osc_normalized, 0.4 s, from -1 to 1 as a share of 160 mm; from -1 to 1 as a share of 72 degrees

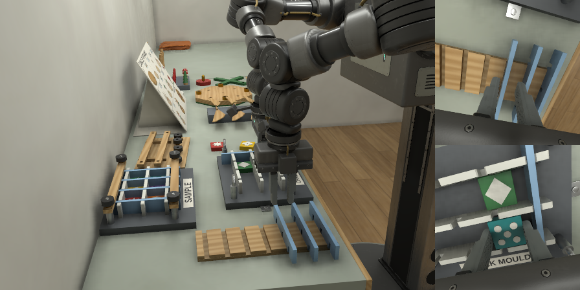R 446 42 814, 0 0 -100, -9 -100 0, 43. L 485 330 851, 0 0 -100, -100 7 0, 24. Base. Camera 735 1076 1304, -14 -91 -39, -98 17 -4

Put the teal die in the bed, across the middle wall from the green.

[-0.002, -0.001, -0.056, 0.000, 0.000, 0.000, 0.39, 0.000, 0.000, 0.000, 0.000, 0.000, 0.000, 0.57, 0.000, 0.000, 0.000]
